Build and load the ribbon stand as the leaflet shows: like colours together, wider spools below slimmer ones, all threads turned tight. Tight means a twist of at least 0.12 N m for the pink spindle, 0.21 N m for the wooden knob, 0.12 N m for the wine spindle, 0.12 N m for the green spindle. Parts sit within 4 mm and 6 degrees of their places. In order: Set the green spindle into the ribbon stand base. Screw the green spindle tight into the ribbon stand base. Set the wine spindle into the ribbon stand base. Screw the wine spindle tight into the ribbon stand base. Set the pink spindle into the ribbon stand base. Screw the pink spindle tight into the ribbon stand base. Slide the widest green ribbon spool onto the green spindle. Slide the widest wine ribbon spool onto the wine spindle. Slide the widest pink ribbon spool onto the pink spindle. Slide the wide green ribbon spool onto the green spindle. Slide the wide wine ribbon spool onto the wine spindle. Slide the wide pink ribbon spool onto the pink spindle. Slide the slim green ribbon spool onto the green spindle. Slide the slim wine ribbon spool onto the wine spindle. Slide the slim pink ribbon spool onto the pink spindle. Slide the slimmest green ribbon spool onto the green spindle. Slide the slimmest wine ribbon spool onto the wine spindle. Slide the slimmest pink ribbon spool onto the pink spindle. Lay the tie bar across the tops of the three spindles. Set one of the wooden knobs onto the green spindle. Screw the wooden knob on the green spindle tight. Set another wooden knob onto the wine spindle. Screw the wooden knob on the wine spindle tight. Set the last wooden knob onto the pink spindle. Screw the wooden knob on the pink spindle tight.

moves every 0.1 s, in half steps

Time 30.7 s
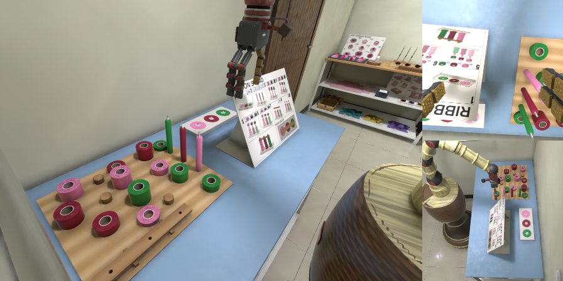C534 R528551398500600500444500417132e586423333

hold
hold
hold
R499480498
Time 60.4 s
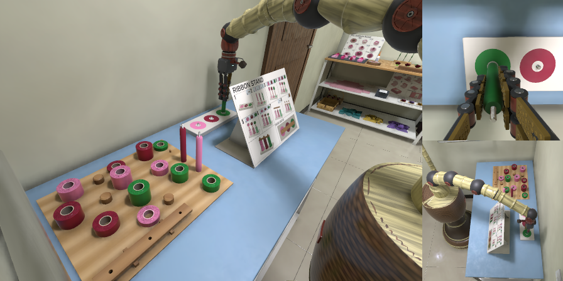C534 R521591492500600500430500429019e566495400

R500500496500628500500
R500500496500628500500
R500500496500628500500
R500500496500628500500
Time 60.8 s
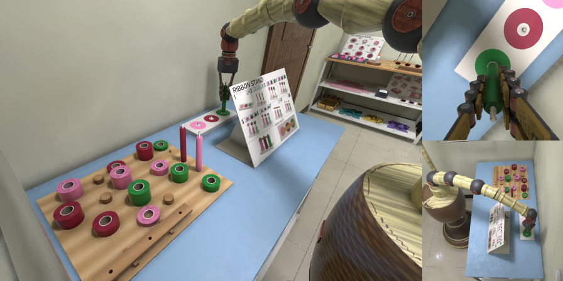C534 R521591492500600500401500510019e566495400

R500500496500628500500
R500500496500628500500
R500500496500626500500
R500500496499626498500
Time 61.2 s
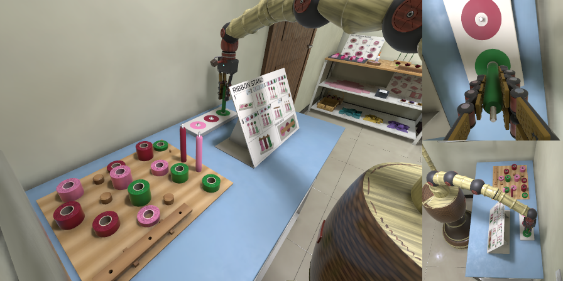C534 R521591492500600500446500584019e566495400

R501498497499628498500
R501498497500628500500
R501498497500628500511
R501498497500628500500
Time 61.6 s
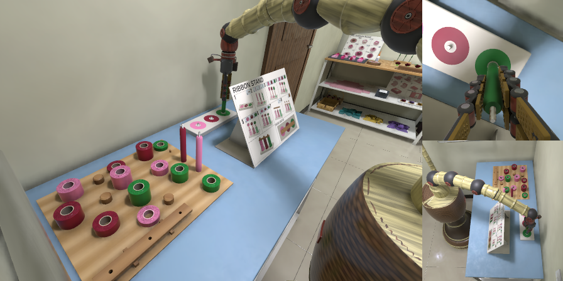C534 R521591492500600500532500595019e565495400

R501498497500620500500
R503498496500578500500
hold
R502494495502504499500
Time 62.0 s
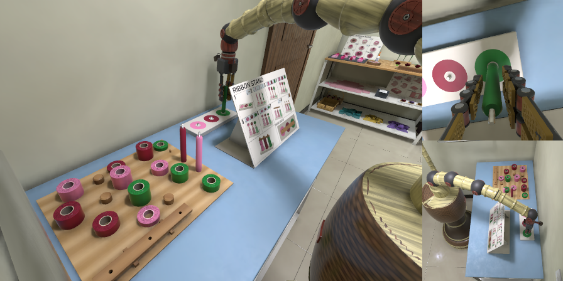C534 R521592492500600499578501563030e566496400

hold
hold
R502496495500500500500
hold
hold
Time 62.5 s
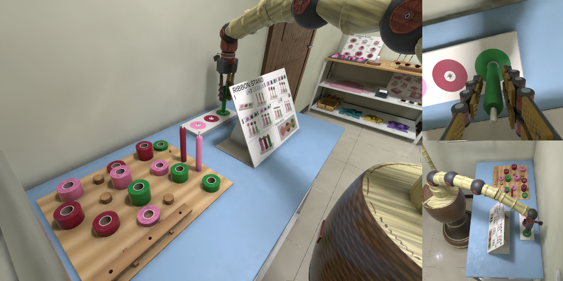C534 R521592492500600500578500563030e565495400

hold
R501496497500450500500
R501496497500400500500
R502496495500376500500
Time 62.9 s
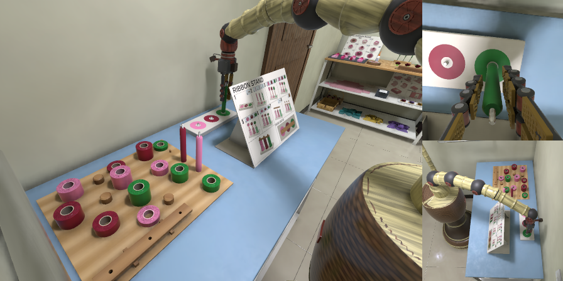C534 R521592492500600500544500590030e565496400

R502496495500374500500
R502496495501374502500
R503496496499374503500
R503494496500374500500
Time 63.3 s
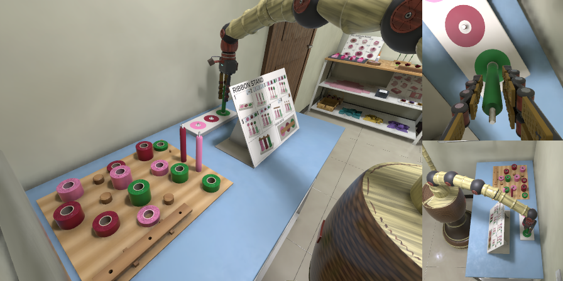C534 R521592492500600500457500590030e566495400

R503494496500374500500
R502496495500374500500
R502496495500374500500
R502496495500372500500
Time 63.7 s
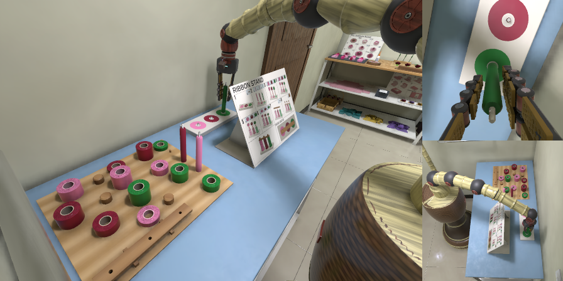C534 R521592492500600500403500523030e566495400

R500496496500372500500
R503496496500374500500
R503496496500374500500
R503496496500374500500
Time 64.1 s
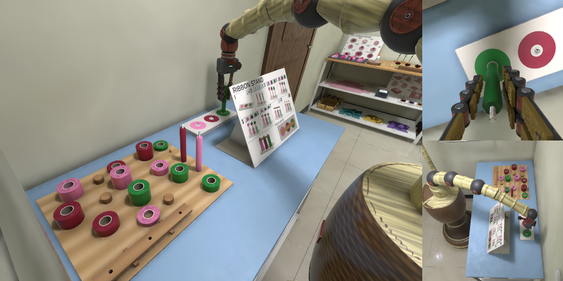C534 R521592492500600500421500439030e566495400

R500496496500374500500
R500496496500374500500
R502496495500374500500
R503496496500374500500
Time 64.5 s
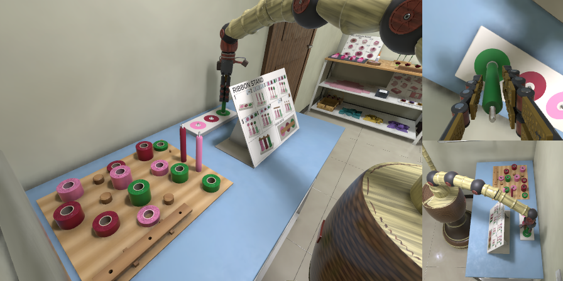C534 R521592492500600500498500400030e565495400

R503494496501374502500
R501494497501374502500
R502496495500374500500
R502496495500374500500
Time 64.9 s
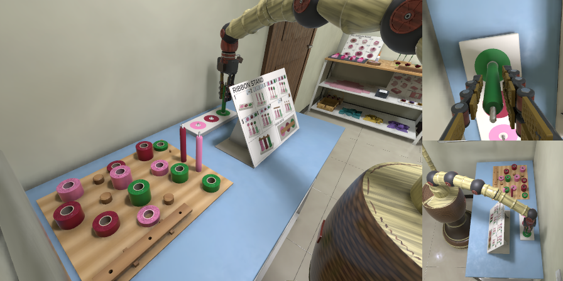C534 R521592492500600500577500436030e565495400

R500496496500374500482
R501494497500374500500
R502496495500380500500
R502496495500422500500
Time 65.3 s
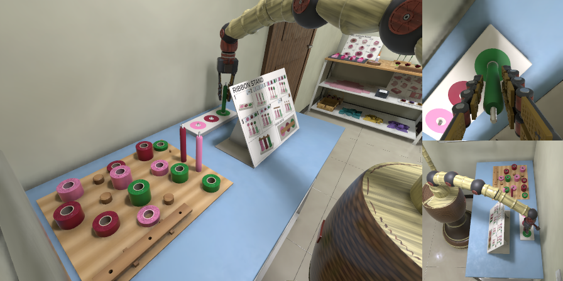C534 R521592492500600500599500515026e565495400

hold
R501496497501496502500
hold
hold
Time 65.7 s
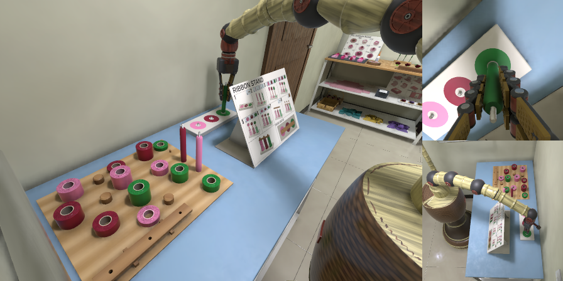C534 R521592492500600500598500521019e565495400

R501496497500500500500
R501496497500500500490
hold
hold
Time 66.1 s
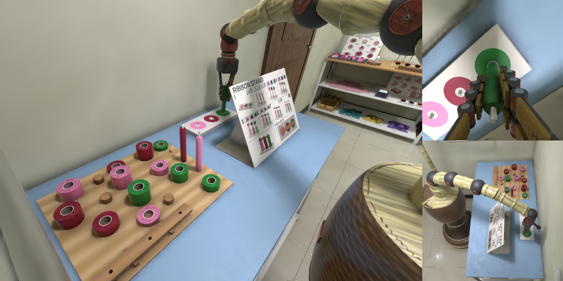C534 R521592492500600500598500521019e565495400

R501496497500550500500
R501496497500600500500
R501496497502626499500
R503496496502626499500
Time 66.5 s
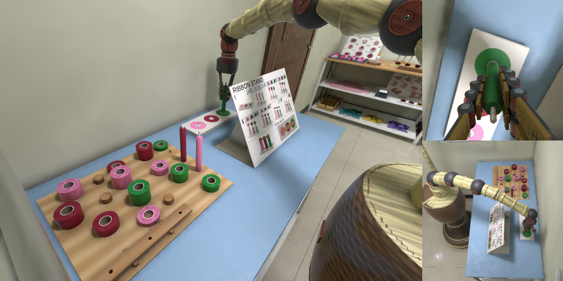C534 R521592492500600500590500456019e565495400

R503496496502628499500
R503496496500628500500
R503496496500626500500
R502496495500626500500
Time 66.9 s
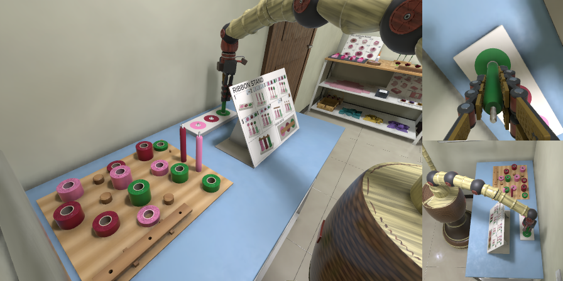C534 R521592492500600500522500403019e566495400

R502496495499626498500
R502496495499626498500
R502496495500626500500
R502496495500628500500
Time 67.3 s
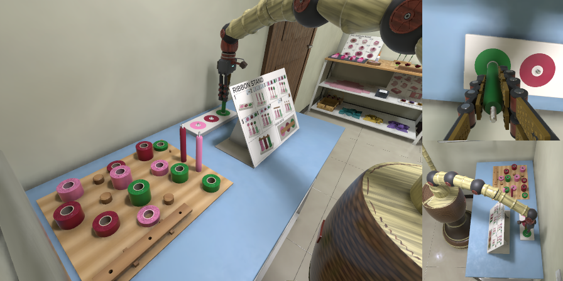C534 R521592492500600500438500422019e566494400

R502496495500628500500
R502496495500626500500
R500496496500626500500
R500496496500626500500
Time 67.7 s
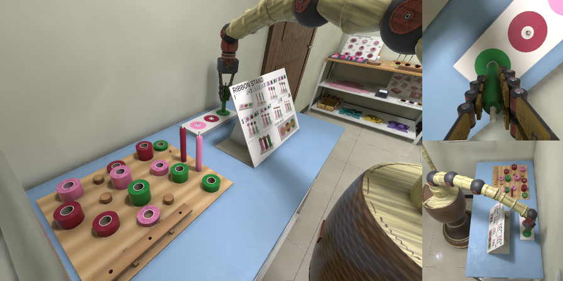C534 R521592492500600500400500500019e566494400

R500496496500626500500
R500496496500626500500
R500496496500628500500
R500496496500628500500
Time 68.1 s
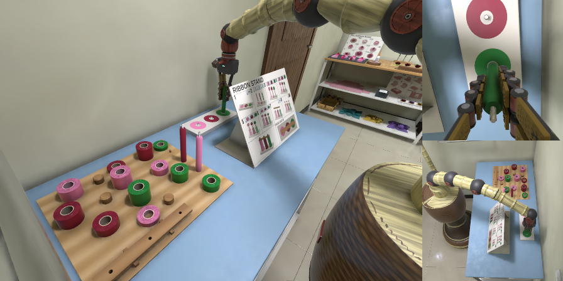C534 R521592492500600500437500578019e566494400

R500496496500626500500
R500496496500626500500
R500496496500626500500
R500496496500626500511
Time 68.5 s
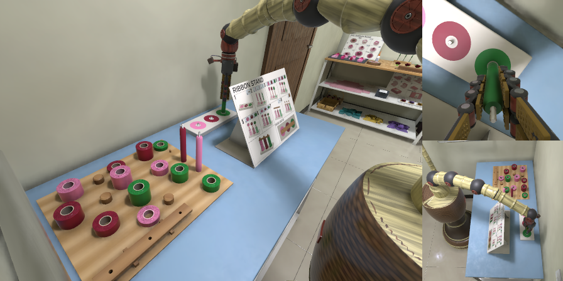C534 R521592492500600500521500598019e566494400

R500496496500626500500
R501496497500618500500
R501496497500578500500
Re497540506
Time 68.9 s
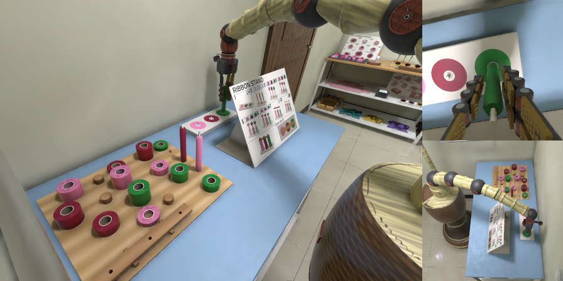C534 R521592492500600500578500563030e565495400

R502494495500506500500
R502494495
hold
hold
hold
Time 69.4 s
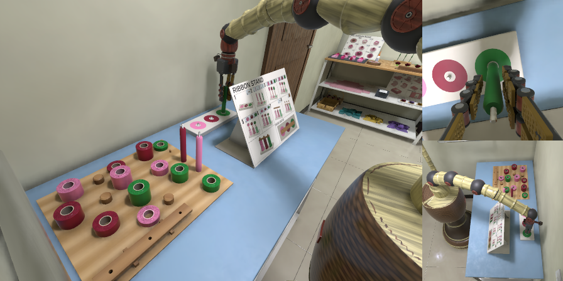C534 R521592492500600500578500562030e565495400

R503496496500450500500
R503496496500400500500
R503496496500374500500
R500494496500374500500
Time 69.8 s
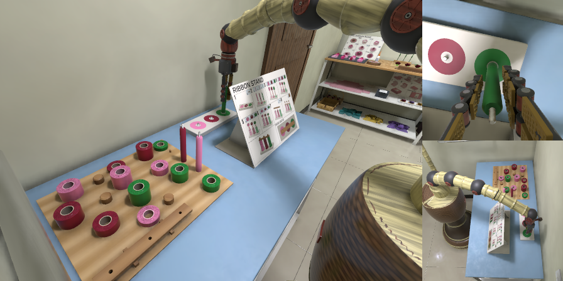C534 R521592492500600500533500594030e565496400

R500494496500374500500
R502496495500374500500
R503496496498374501500
R503496496498374501500
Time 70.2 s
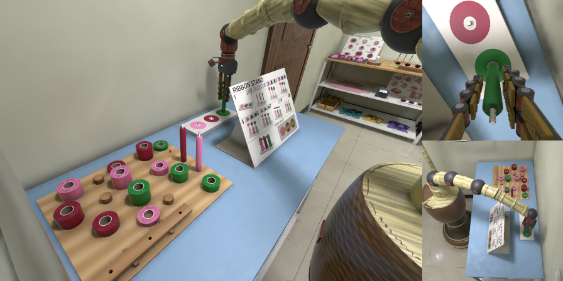C534 R521592492501600500457500590030e565495400

R503494496501374502500
R502496495501374502500
R502494495500374500500
R500496496500372500500
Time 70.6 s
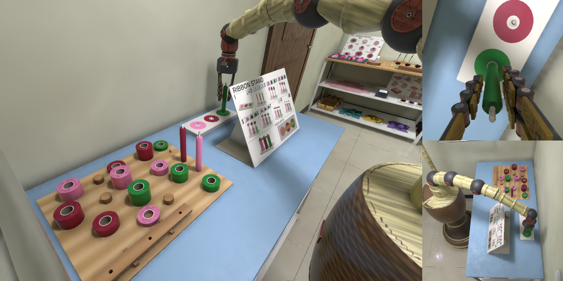C534 R521592492500600500401500513030e566495400

R500496496500372500500
R501496497500374500500
R503496496500374500500
R503496496500374500500
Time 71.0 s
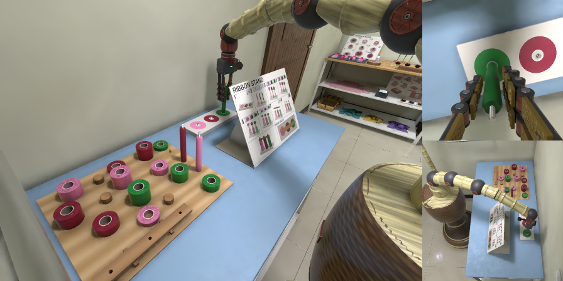C534 R521592492500600500428500430030e565495400

R502496495500374500500
R502496495501374502500
R502496495501374502500
R503494496500374500500
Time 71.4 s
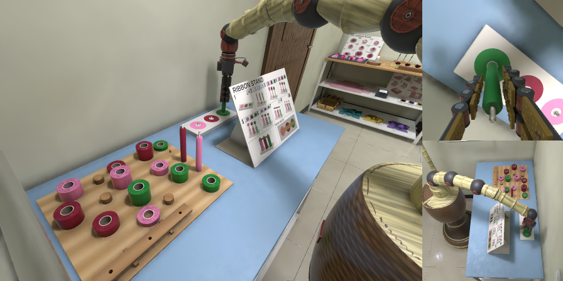C534 R521592492500600500509500400030e566495400

R501494497500374500500
R500496496500374500500
R502498495500374500500
R502496495500374500482
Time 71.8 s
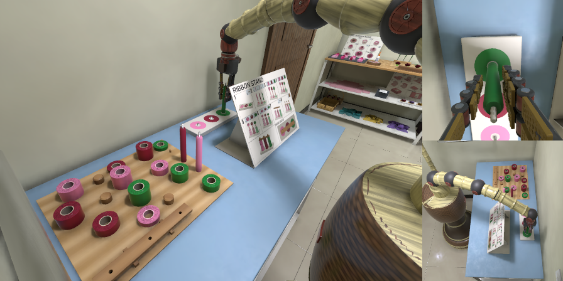C534 R521592492500600500583500445030e565495400

R503496496501374502500
R501496497501382502500
R502496495500422500500
R502496495500468500500
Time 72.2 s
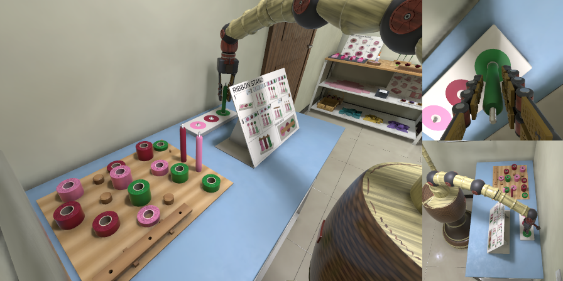C534 R521592492500600500598500518026e565495400

hold
hold
hold
hold
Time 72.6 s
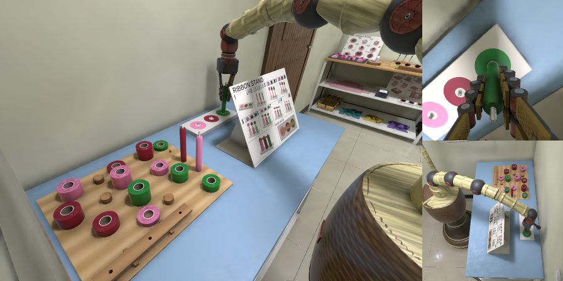C534 R521592492500600500598500521019e565495400

R501496497500550500490
R501496497500600500500
R501496497500624500500
R503496496502626499500
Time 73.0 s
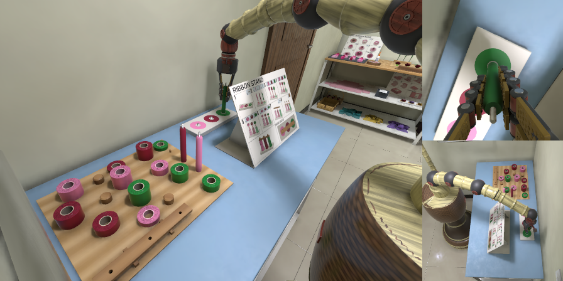C534 R521592492500600500594500466019e566495400

R502496495502626499500
R502496495500626500500
R502496495500626500500
R502496495499626498500
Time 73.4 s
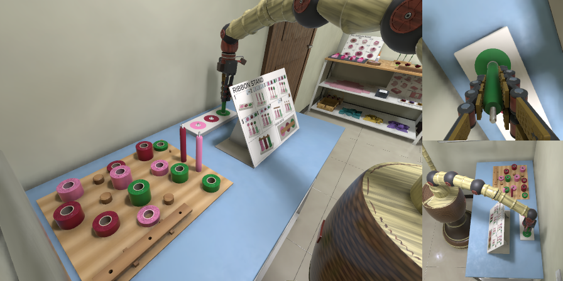C534 R521592492500600500533500406019e566494400

R502496495499626498500
R502496495500626500500
R502496495500628500500
R502496495500628500500
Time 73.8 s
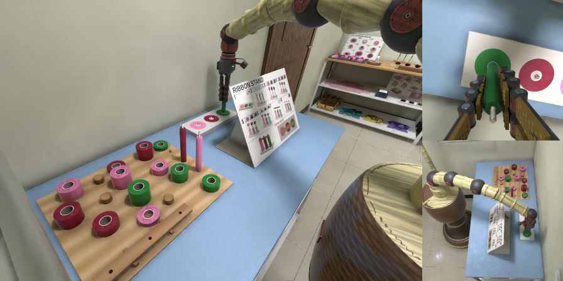C534 R521592492500600500447500415019e566494400

R502496495500626500500
R502496495500626500500
R500496496500626500500
R500496496500626500500
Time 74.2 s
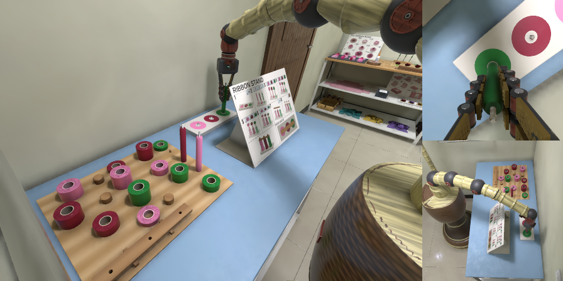C534 R521592492500600500401500488019e565495400

R500496496500626500500
R500496496500628500500
R500496496500628500500
R500496496500626500500
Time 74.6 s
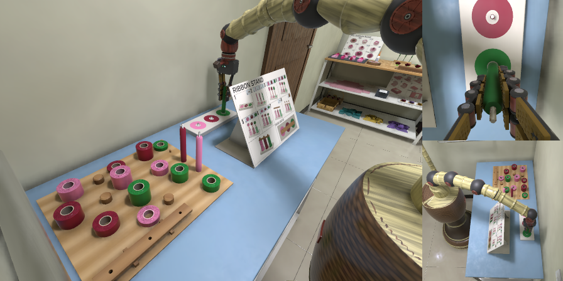C534 R521592492500600500429500570018e565495400

R500496496500626500500
R500496496500626500500
R500496496500626500500
R500496496500626500511
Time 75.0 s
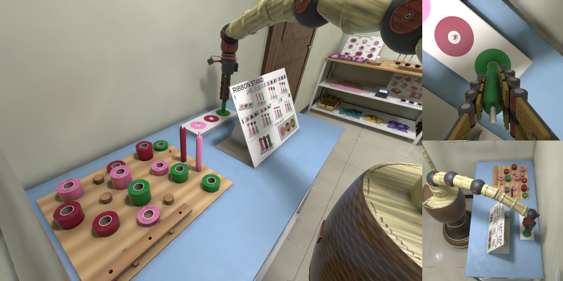C534 R521592492500600500510500600019e565495400

R500496496500626500500
R501496497500618500500
R501496497500578500500
R501496497500532500500
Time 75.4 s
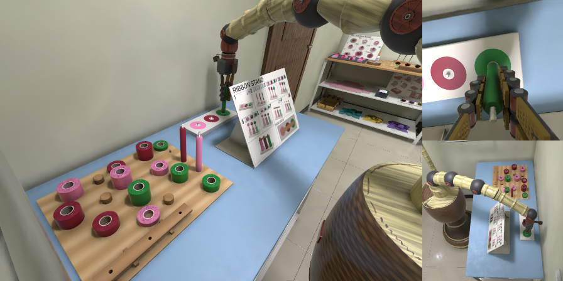C534 R521592492500600500576500565020e565495400

hold
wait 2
R502494495500500500500
hold
hold
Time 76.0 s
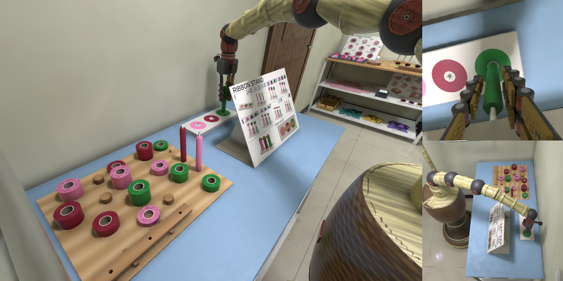C534 R521592492500600500578500563030e565495400

hold
R503496496500450500500
R503496496500400500500
R503496496500376500500
